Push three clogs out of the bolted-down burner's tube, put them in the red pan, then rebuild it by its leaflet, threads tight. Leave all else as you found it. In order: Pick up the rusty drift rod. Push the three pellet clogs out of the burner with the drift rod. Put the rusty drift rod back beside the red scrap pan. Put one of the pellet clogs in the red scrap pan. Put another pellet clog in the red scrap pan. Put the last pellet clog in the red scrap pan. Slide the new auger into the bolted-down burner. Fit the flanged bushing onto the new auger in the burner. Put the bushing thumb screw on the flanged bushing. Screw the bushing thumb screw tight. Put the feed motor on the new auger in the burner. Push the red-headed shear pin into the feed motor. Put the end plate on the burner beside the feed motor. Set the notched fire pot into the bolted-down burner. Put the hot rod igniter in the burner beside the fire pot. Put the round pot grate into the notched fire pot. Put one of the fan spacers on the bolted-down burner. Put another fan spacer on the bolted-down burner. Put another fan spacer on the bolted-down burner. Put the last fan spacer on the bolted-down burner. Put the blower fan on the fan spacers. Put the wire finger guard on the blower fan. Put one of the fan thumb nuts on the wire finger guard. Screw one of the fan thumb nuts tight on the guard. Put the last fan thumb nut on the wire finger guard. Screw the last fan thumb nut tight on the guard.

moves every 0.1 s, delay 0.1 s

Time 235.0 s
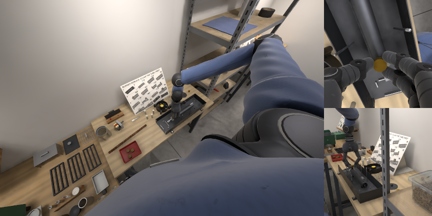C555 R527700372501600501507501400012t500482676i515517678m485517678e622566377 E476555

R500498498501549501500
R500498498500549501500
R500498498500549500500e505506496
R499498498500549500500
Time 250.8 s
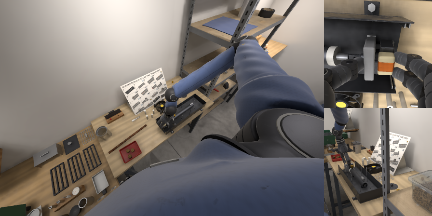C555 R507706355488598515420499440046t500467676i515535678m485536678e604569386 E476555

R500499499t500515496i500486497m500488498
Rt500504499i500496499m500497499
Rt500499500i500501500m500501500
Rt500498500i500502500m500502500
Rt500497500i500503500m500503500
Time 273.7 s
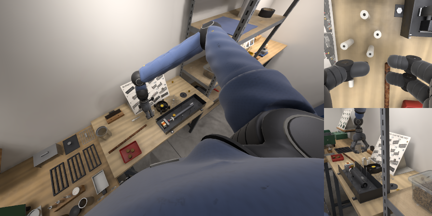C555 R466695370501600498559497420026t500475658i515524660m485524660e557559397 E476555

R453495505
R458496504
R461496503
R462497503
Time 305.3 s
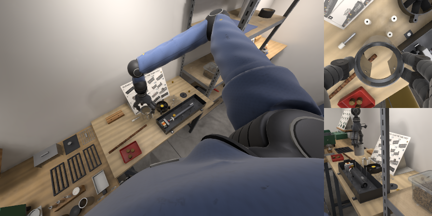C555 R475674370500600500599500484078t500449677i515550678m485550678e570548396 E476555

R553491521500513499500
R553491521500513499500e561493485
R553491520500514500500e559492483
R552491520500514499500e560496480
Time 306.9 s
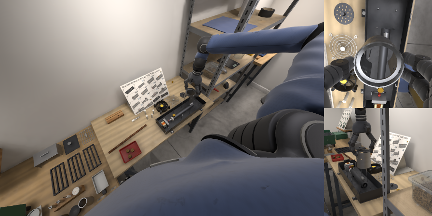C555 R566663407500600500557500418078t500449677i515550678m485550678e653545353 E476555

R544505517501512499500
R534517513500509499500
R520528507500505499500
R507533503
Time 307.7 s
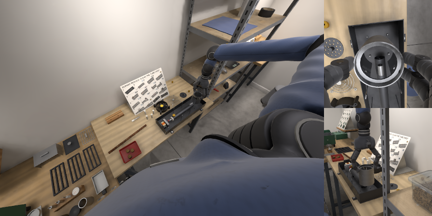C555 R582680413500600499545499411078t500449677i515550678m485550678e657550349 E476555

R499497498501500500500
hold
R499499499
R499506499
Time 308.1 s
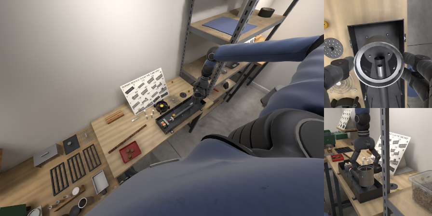C555 R582681414500600500545500411078t500449677i515550678m485550678e656550349 E476555

R499513499
R499518498
R499520498501500499500
R500517498
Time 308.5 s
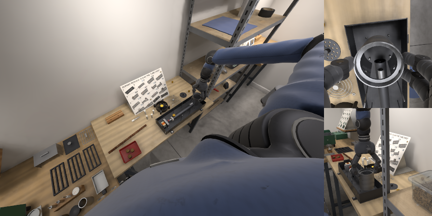C555 R582689414501600500545500411078t500449677i515550678m485550678e654552352 E476555

R500512498501500500500
R500505498
hold
hold
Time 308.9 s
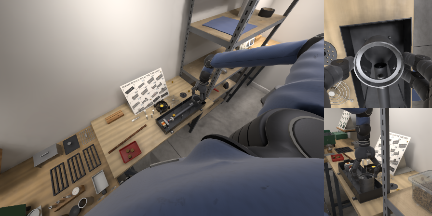C555 R582693413501600501545500411078t500449677i515550678m485550678e654554352 E476555

hold
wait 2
R499499499
R499501499
R499502498
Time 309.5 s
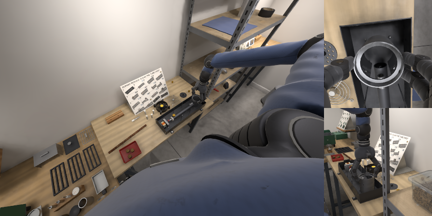C555 R582694414501600501545500411078t500449677i515550678m485550678e654554352 E476555

R499502498
R499502498
R500502499
R500502499
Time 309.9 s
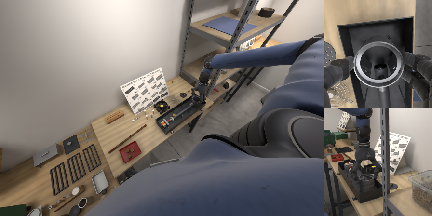C555 R582696413501600501545500411078t500449677i515550678m485550678e653555353 E476555

R499502498
R499501498
R500497498
hold
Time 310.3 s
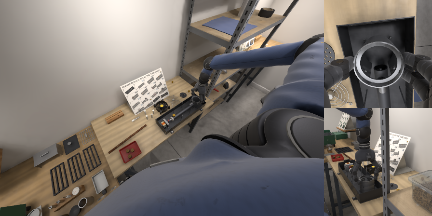C555 R582697414501600501545500411078t500449677i515550678m485550678e653555353 E476555

hold
R499497499
hold
hold
R499498498t500513499i500489499m500489499
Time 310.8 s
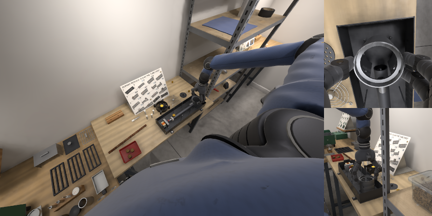C555 R582697413501600501545500411078t500449677i515550678m485550678e653555353 E476555

Rt500501500i500499500m500499500
Rt500499500i500501500m500501500
Rt500498500i500503500m500503500
Rt500497500i500504500m500504500
Rt500493500i500507500m500507500
Rm500505500
Rt500496500i500504500
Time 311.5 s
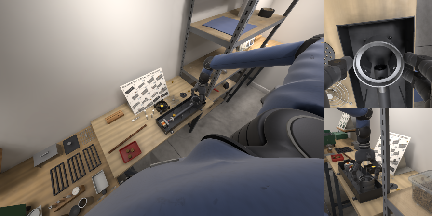C555 R582696413501600501545500411092t500442677i515556678m485556678e653555353 E476555

Ri500501500
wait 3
R500487499
R498475498t500504500i500496500m500496500
R487470496t500512498i500489499m500488498
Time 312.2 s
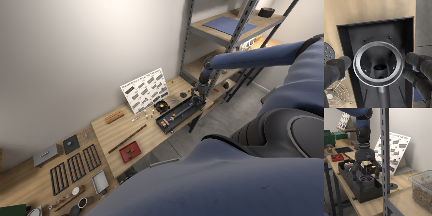C555 R582693413501600501545501411094t500441677i515558678m485557678e654554351 E476555

R473473494500501500500i500489498
R458486492499503500500t500511494i500488493m500488492
R448499490499504499500t500510490i500488487m500486484e470500530
R442505490499504499500t500513485i500487484m500488485e465501533
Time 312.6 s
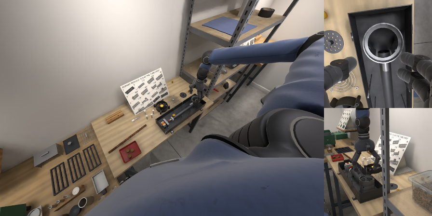C555 R569685411500600501543501410067t500454673i515544674m485543673e647552359 E476555

R442505489500504500500t500512487i500489488m500489489e463502532
R444505488500503500500t500508492i500490494m500490496
R444504488500503500500t500504497i500490498m500494499
R443504487500504501500t500502500i500495500m500495500
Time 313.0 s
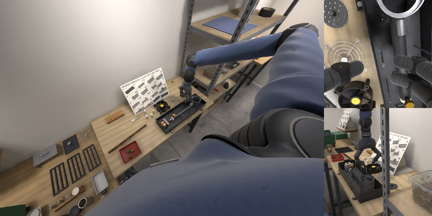C555 R545688407501600500538500407039t500468659i515530660m485528660e631553372 E476555

R443504488500504501500t500503500i500495500m500495500e457507526
R444505487500504501500t500505500i500496500e457507524
R444505486500503500500t500503500i500499500m500500499e454509523
R445505484500503500500t500506498i500497498m500498498e456512520
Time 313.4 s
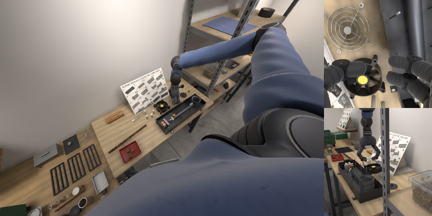C555 R521691402501600500532500405029t500472658i515523660m485523660e611557384 E476555

R444504483500504501500t500504500i500499500m500499500e455511518
R445505482500504501500t500502499i500498499m500498500e452509517
R445505481500504500500t500504498i500494498m500495499
R446505479500504500500t500500501i500499500m500500501
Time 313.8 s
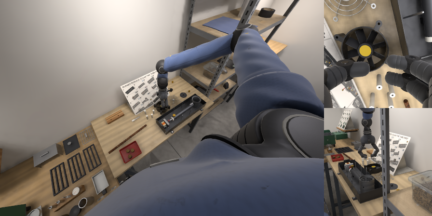C555 R497693395501600500527500404024t500476658i515522659m485522659e590560392 E476555

R446505478500504500500t500504500i500498500m500498500
R447505477501504501500t500499502i500503502m500502502
R447505476501504501500m500501501e451511506
R448505475500504500500
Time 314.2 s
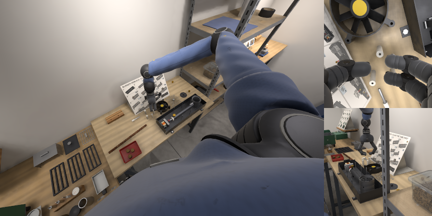C555 R474696386501600500521500402021t500478658i515520659m485521660e568566395 E476555

R447505475500504500500
R448506474500504501500
R449506474500504501500e450513497
R451505476500504500500
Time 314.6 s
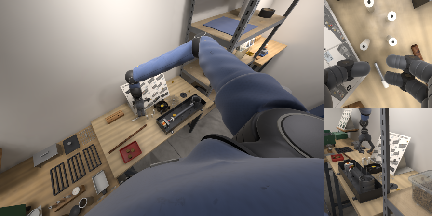C555 R452700376500600499514499401023t500476659i515522660m485522660e546572396 E476555

R454504477501503500500
R464503481501502501500
R475502487500502501500
R488500493
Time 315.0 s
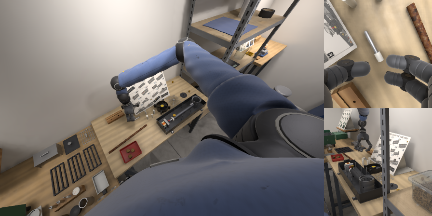C555 R435702368500600500510500401023t500476659i515522660m485522660e530576393 E476555

R496499497
hold
hold
R500511499501499500500
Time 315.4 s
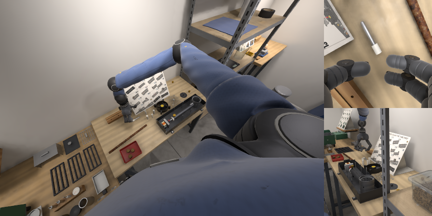C555 R433702367500600499509499400023t500476659i515522660m485522660e529576393 E476555

R500523499501497500500
R500530498500496500500e496516496
R500530498500497500500
R500527499
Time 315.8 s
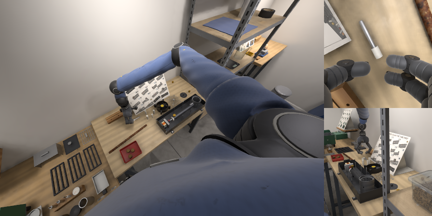C555 R433712367500600500513499401023t500476659i515522660m485522660e527582392 E476555

R500521499
R500511498
hold
R500499499
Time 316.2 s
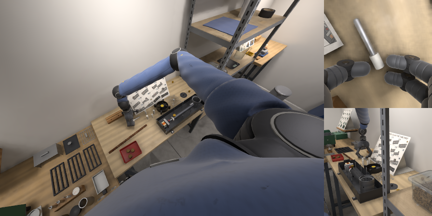C555 R433720367500600500514500401023t500476659i515522660m485522660e526586390 E476555

hold
hold
R499500499
R499502499500499500500
R499502499
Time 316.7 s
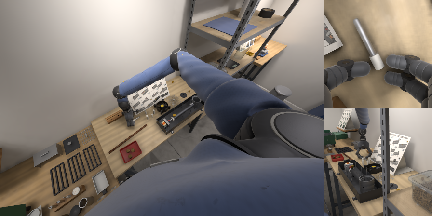C555 R433721367500600500514500401023t500476659i515522660m485522660e526587390 E476555

R500502499
R500502499
R500499499
Rm500501500
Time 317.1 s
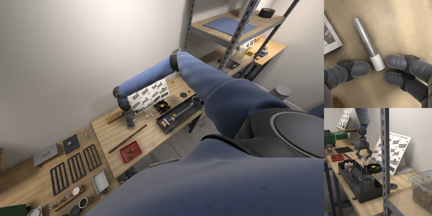C555 R433721368500600500515500401023t500476658i515522660m485522660e526587390 E476555

hold
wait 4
Rt500504500i500496500m500496500
Rt500505500i500495500m500495500
hold
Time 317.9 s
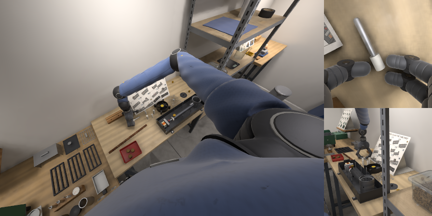C555 R433721367500600500515500401018t500479658i515519660m485520660e526587390 E476555

Rt500504500i500495500m500495500
Ri500495500m500495500
Rt500503500i500495500m500495500
Rt500503500i500499500m500495500
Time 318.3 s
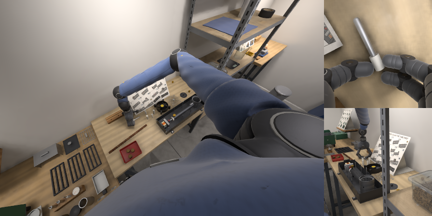C555 R433721367500600500515500401010t500482659i515515660m485514660e526587390 E476555

Rt500498500i500501500m500495500
R500499498m500495500
Rm500495500
Rt500503499i500498499m500500499
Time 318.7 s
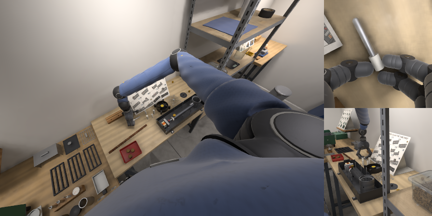C555 R433721367500600500515500401009t500481659i515515660m485509660e526587390 E476555

Rt500508497i500495498m500498498
Rt500511495i500492496m500496496
Ri500491496m500495497
Rt500508496i500490496
